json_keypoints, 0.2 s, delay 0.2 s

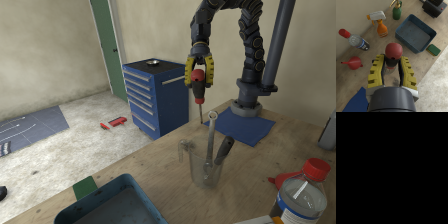R 313 492 362, 6 68 -73, 99 -15 -6, 28. Camera 342 891 496, 12 -87 -49, -99 -10 -6
{"arm": {"points": [306.3, 410.7, 449.9, 289.4, 495.8, 363.6, 336.5, 488.9, 360.7]}}

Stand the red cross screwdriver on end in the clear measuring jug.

{"arm": {"points": [303.1, 421.2, 441.9, 294.0, 505.1, 355.6, 320.6, 501.9, 353.8]}}
